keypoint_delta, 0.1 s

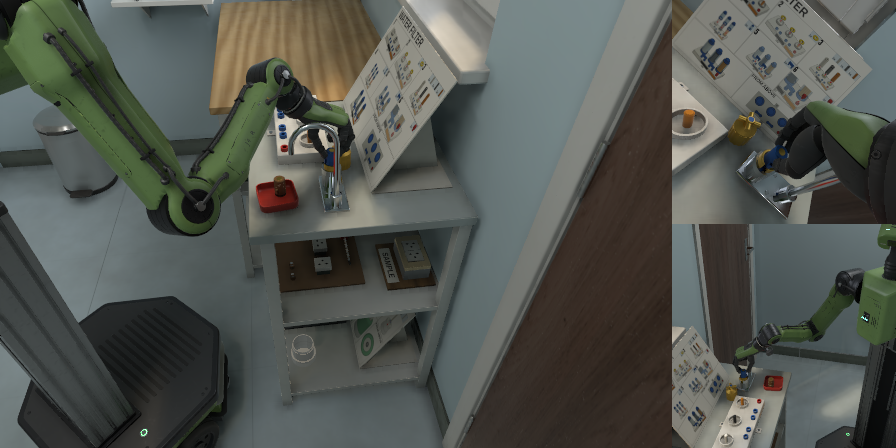R -1 567 840, 11 99 -1, 93 -10 34, 17, tips 15 29 124, 24 62 126, 6 60 125, -10 43 55. Base. Camera 664, 1 68 73, 100 -1 0

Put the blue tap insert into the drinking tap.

R504503498506498509479502496t502514496i498490497m500495498r500499500 B500500500
